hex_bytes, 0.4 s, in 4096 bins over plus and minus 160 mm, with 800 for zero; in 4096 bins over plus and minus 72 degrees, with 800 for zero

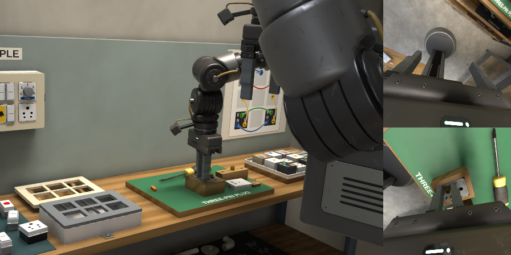R 61 411 1250, 3 100 2, -48 0 88, 18. L 141 117 884, 0 100 0, 56 0 83, 110. Camera 1344, 2 22 98, 100 -7 0

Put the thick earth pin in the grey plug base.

5C28E876980680CA09BC4800800800800800800000
